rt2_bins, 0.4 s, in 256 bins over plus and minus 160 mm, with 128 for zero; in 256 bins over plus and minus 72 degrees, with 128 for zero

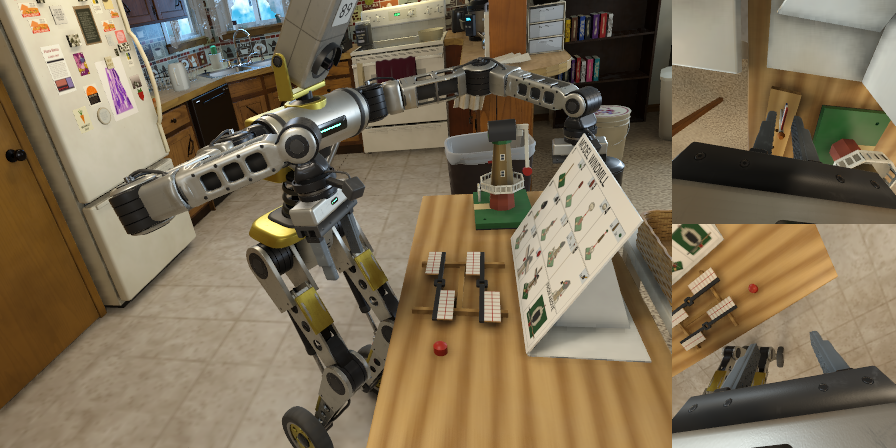R 423 -299 231, 15 9 -98, 21 -98 -5, 70. L 542 374 111, 0 0 -100, -91 -42 0, 22. Base. Camera 934 -745 624, -68 59 -43, 70 70 -16

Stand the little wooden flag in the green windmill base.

0 128 128 128 128 128 128 92 128 129 114 128 128 128 203 128 128 128
